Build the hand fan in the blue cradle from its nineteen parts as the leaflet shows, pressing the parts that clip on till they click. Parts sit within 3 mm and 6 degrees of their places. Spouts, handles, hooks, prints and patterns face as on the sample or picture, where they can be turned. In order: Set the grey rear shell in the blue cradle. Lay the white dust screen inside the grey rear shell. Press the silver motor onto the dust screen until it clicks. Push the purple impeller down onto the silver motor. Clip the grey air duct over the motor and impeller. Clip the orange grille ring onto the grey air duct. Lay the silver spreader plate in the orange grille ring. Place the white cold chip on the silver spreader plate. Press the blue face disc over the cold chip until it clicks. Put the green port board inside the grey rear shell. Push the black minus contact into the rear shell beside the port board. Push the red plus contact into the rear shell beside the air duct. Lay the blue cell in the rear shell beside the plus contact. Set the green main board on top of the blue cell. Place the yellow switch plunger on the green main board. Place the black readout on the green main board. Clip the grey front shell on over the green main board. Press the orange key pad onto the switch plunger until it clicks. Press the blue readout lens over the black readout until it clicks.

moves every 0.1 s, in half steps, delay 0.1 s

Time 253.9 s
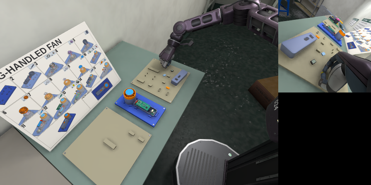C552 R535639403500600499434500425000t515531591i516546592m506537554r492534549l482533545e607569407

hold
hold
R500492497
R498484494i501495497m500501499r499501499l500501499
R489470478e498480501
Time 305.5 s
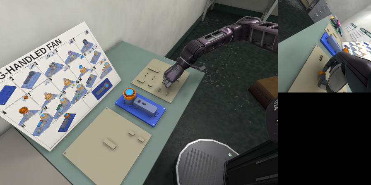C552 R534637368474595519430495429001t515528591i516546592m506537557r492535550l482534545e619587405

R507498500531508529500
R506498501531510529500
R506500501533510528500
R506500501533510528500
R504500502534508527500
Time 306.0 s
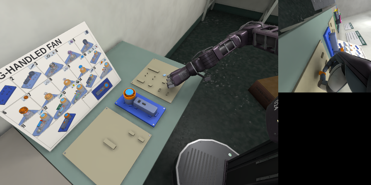C552 R535636369456578544426496433001t515528591i516546592m506537557r492535550l482534545e625593403

R504500502534508527500
R504502502534508527500e511532485
R506502501534508527500
R506502501534508527500
R506502501536508526500
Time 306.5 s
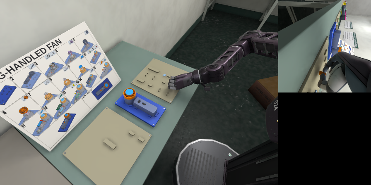C552 R536636371445551566422497437001t515528591i516546592m506537557r492535550l482534545e628602399

R504504502535506524500
R503504500535506524500
R501506502530504520500
R499506498523502515500
R499504498513500508500
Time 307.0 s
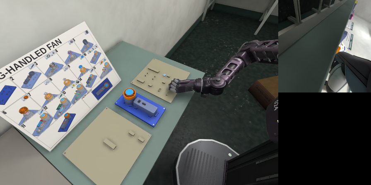C552 R536636372441522578420499440001t515528591i516546592m506537557r492535550l482534545e631610393

hold
hold
hold
hold
R498498501
hold
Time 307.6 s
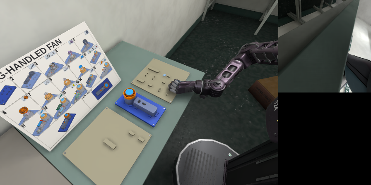C552 R536636372441519578420499440001t515528591i516546592m506537557r492535550l482534545e631610393

hold
hold
Rt500502499i500499499
Rt500499500i500499500
Rt500498500i500502500
Rt500495501i500505500
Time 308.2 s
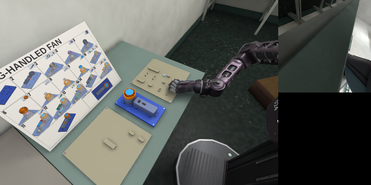C552 R536636372441519578420499440001t515528591i516546592m506537557r492535550l482534545e631610393

Rt500494501i499510500m500500501r500500501l500500501
Rt500497500i499507500m500500503r500500502
Rm500500504r499500503l500500501
Rm500500504l500500501
R499496498i500500499r500500502l500500501
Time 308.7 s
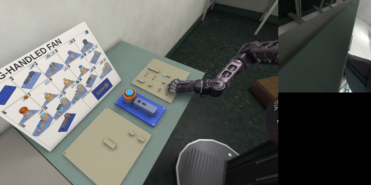C552 R536636372441519578420499440010t515523591i515555592m506537560r492535552l482534546e631610393

R499490498r500500502l500500501
R499486498496500498500l500500501
R499488498489500491500l500500501
R499490498479500485500r500499501l500500501
R498490501473500480500l500500501
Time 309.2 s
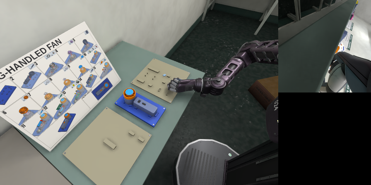C552 R536634372442525577420499440010t515523591i515555591m506537562r491535555l482534548e630608394

R498490501469500478500
R499492498466500478500
R499492498466500478500
R499492498466500478500
R499492498466500478500
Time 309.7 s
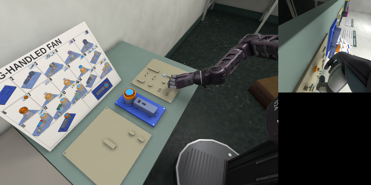C552 R536633372449555566420497441010t515523591i515555591m506537562r492534555l481534549e628600399

R499492498466500478500
R500494500468500476500
R500494500468500476500
R500494497466500478500
R500494497466500478500
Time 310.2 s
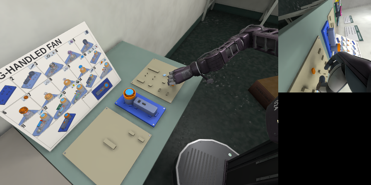C552 R537632371462579548419496442010t515523591i515555591m506537562r492534555l481534549e625592403

R499496498466500478500
R499496498466500478500
R499496498466500478500
R499496498466500478500
R500496500466500478500
